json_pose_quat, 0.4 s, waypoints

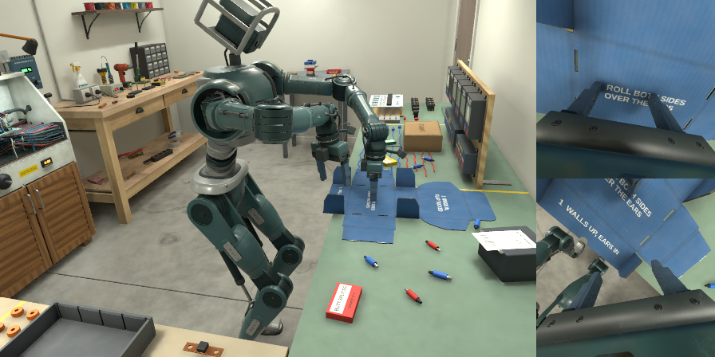R 369 -148 115, 13 4 -99, 83 -55 8, 83. L 484 -19 18, -1 0 -100, 0 -100 0, 80. Base. Camera 515 -1284 607, -28 88 -39, 96 27 -8
{"right": {"position": [0.369, -0.148, 0.115], "rotation": [0.011, 0.879, 0.472, 0.067], "gripper": 0.083}, "left": {"position": [0.484, -0.019, 0.018], "rotation": [0.002, -1.000, 0.002, 0.005], "gripper": 0.080}, "base": [0.000, 0.000, 0.000]}

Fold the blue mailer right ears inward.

{"right": {"position": [0.369, -0.162, 0.108], "rotation": [0.089, 0.726, 0.675, 0.095], "gripper": 0.110}, "left": {"position": [0.485, -0.019, 0.002], "rotation": [0.001, -1.000, 0.002, 0.000], "gripper": 0.096}}
